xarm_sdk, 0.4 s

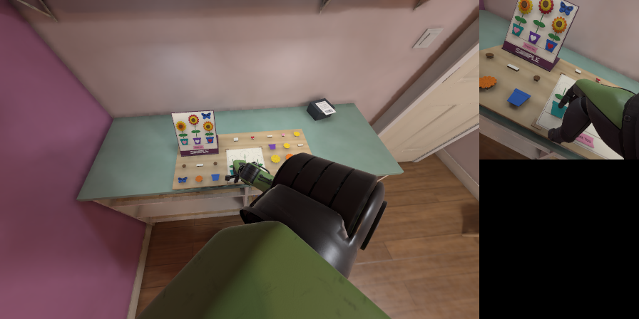R 367 -296 35, 11 19 -98, 76 -65 -4, 31, tips 15 15 124, 15 79 125, 7 44 74, -10 40 66. Base. Head -46 57. Camera 98 -50 756, 37 -39 -84, -72 -69 0
arm.set_servo_cartesian([367.1, -296.2, 34.8, -177.5, -12.1, 48.7])
arm.set_gripper_position(276)
arm.move_thumb(14.7, 15.3, 124.2)
arm.move_index(15.1, 78.9, 125.3)
arm.move_middle(6.5, 44.0, 73.7)
arm.move_ring(-9.9, 40.0, 66.0)
base.move(0.0, 0.0, 0.0)
head.move(-46.3, 57.5)

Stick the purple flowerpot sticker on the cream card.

arm.set_servo_cartesian([363.1, -350.8, 54.4, -181.1, -2.6, 53.9])
arm.set_gripper_position(318)
arm.move_thumb(14.7, 12.5, 124.2)
arm.move_index(14.8, 81.7, 125.2)
arm.move_middle(6.5, 43.6, 73.3)
arm.move_ring(-9.9, 40.0, 66.1)
